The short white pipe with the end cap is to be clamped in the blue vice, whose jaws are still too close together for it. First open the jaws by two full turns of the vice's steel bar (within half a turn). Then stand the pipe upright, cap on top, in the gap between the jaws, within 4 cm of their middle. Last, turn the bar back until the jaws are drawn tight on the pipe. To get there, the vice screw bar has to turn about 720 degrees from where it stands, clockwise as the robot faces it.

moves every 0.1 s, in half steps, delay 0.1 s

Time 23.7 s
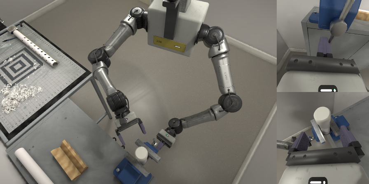C559 R487691302540552424412500453093e437682411 L514746300434500425425504566000e618720358

L434478558
L436458557
L446440548
L465426527
L490416502
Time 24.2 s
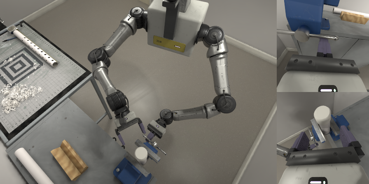C559 R486691302540552424412500453093e437682411 L500738312435501424424504565000e610720357

L509414485e517448477
L526424471
L541444457
L553468448
L558488444
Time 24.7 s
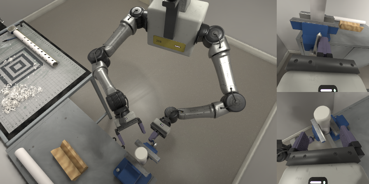C559 R486691302540552424412500453093e437682411 L505722307434501425425504566000e616709352

L560516444
L562536441
L555556449
L537574466
L509584494
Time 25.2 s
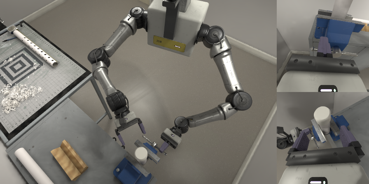C559 R487691301540552424412500453093e437682411 L519728294433500425425504567000e624710355

L492588510e477544516
L477580524e468542514
L464566536e462538512
L455548542
L455528542
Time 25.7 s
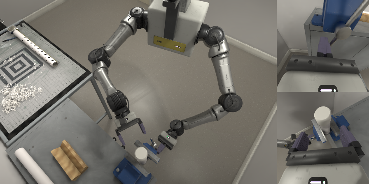C559 R487691302540552424412500453093e437682411 L514746298434500425425504566000e618721359

L465512531
L472508528
L480504519
hold
hold
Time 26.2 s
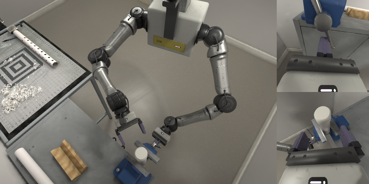C559 R487691302540552424412500453093e437682411 L507748303434500425425504566000e613724360

hold
hold
L495498505
L492498508
L488496511
L486496512
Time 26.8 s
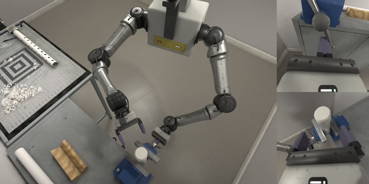C559 R487691302540552424412500453093e437682411 L507748304434501425425504566000e612724360

L486496512
L486496512
L486496512
L486496512
L486496512
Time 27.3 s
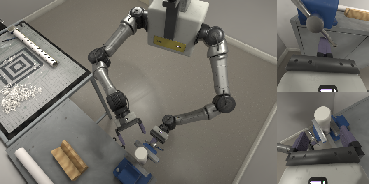C559 R487691302540552424412500453093e437682411 L505746306435501424424504565000e611724360

L485494514
L483494515
L483494515
L482492517
L480490517
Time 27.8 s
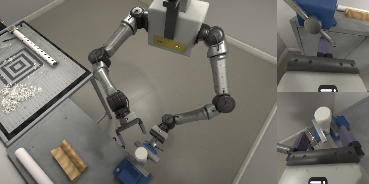C559 R487691301540551424412500453093e437682411 L504746306435501424424504565000e610724360

L478490518
L476488520
L476486520
L475484523
L473480523
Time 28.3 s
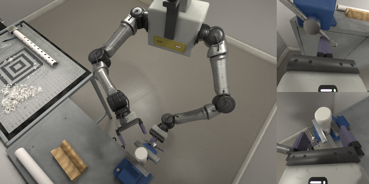C559 R488691301540551424412500453093e437682411 L504745306436502423423504564000e610724360

L471478524
L469476526
R495502503500500500500 L467474527
R495500503 L493500504500500500500
hold
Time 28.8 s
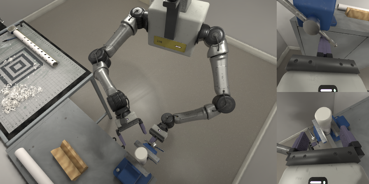C559 R488691301541551424412500453093e437682411 L504745307437503423423504563000e610724359

R492500502
hold
hold
hold
L497502505
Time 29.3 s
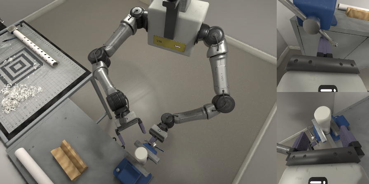C559 R487691302540551424412500453093e437682411 L504746306437504422422504563000e610724359

L508506506
L520506516
L533502525500500500522
L541496531
L542492537500500500540
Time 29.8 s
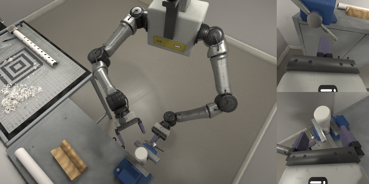C559 R486691302540551424412500453093e437682411 L507746310436503423423504564000e615724361

L541486541500500500540
L539482542500500500540
L534482537500500500540
L528482530498500500540
L520484522498500500540
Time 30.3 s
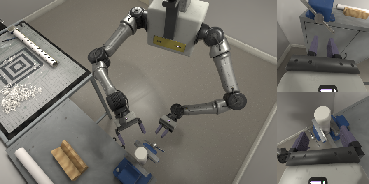C559 R487691302540551424412500453093e437682411 L519742321437503423423504564033e627723363

L512488516500500500540
L508494506500500500540
L502498501500500500539e501494496
hold
hold
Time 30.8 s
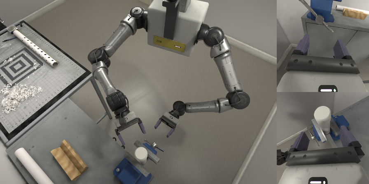C559 R487691302540551424412500453093e437682411 L522740324437503423423504563078e631721364

hold
hold
hold
hold
hold
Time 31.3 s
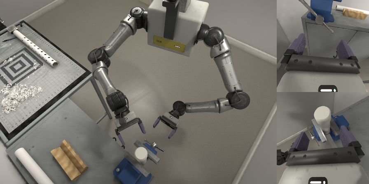C559 R487691302540551424412500453093e437682411 L522740324437503423423504563094e631721364

hold
hold
hold
hold
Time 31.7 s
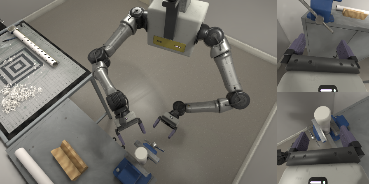C559 R487691302540551424412500453093e437682411 L522740324437503423423504563094e631721364

hold
hold
hold
hold
hold
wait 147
done
